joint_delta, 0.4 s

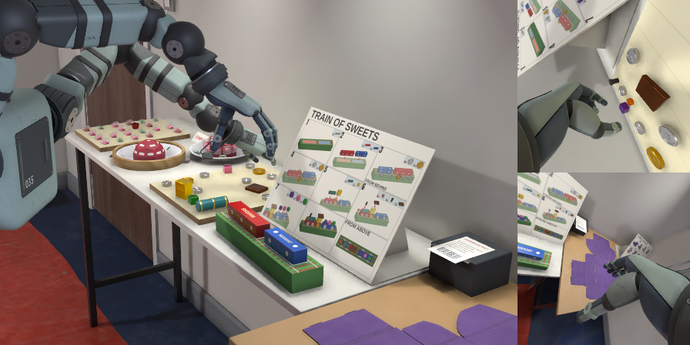R joints 152 11 48 88 55 -26 -15, 550 -88 328, 0 0 -100, 100 0 0, 81, tips 13 -10 103, 18 89 104, 3 90 105, -11 90 102. L joints 161 65 -12 104 11 24 -108, 508 555 92, 25 66 -70, -94 34 -1, 24, tips 13 -14 104, 13 -65 105, 5 -37 62, -8 -34 55. Torso joints 624. Base. Camera 729 -1238 685, -12 94 -33, 99 13 1

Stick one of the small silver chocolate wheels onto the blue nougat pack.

R500501500501500500500500 L395525458343303383382501t500500500i499500500m500500499r500500500 B500500500
